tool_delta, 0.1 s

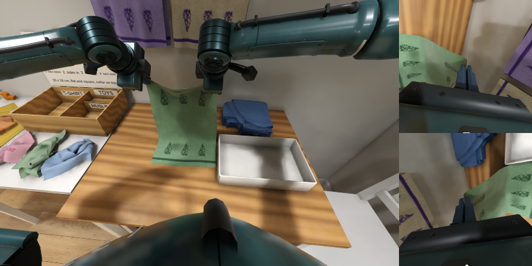R 43 231 453, 7 71 70, -7 70 -71, 2. L -171 228 469, 6 70 71, 6 -71 70, 2. Base. Head 5 45. Camera 1293, 0 71 71, 100 0 0

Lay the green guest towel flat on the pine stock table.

R502515497497500500498 L499485498504500500498 B500500500
